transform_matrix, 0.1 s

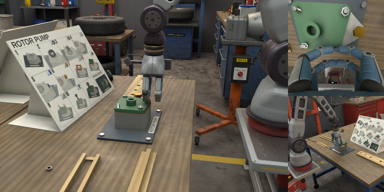R 677 1 76, 1 0 -100, 6 -100 0, 8, tips 19 -11 130, 18 12 130, -18 6 128, -18 -6 128. Base. Camera 554 849 405, 16 -92 -34, -98 -18 1
matrix: 0.998 0.064 0.008 0.677 0.064 -0.998 -0.001 0.001 0.008 0.001 -1.000 0.076; gripper: 0.008; thumb: 0.019 -0.011 0.130; index: 0.018 0.012 0.130; middle: -0.018 0.006 0.128; ring: -0.018 -0.006 0.128
base: 0.000 0.000 0.000

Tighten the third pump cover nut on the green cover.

matrix: 0.884 -0.467 0.006 0.679 -0.467 -0.884 -0.005 0.011 0.008 0.001 -1.000 0.076; gripper: 0.000; thumb: 0.019 -0.007 0.128; index: 0.018 0.003 0.125; middle: -0.018 0.004 0.127; ring: -0.018 -0.004 0.127
